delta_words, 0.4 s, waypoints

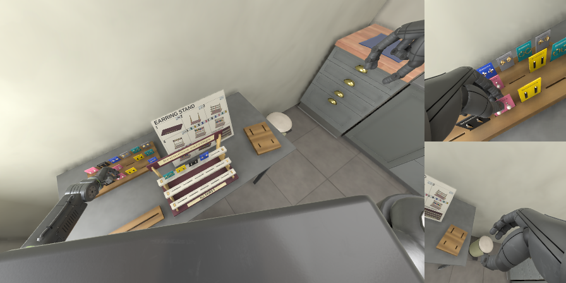R 352 204 293, 0 100 0, -15 0 99, 36, tips 13 15 104, 20 63 105, 5 63 105, -9 34 56, -18 32 50. L -460 733 245, 26 95 16, 52 0 -85, 0, tips 13 -35 104, 20 -45 106, 5 -45 105, -8 -34 53, -18 -33 48. Base. Camera 1575, 0 86 51, 100 0 0

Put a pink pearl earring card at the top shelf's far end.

R right 0 tipaway 0 open 1t500499500i500501500m500500500r500500500l500500499 L up 26 away 1t501490497i499506498m500505498r500500497l500500497 B500500500
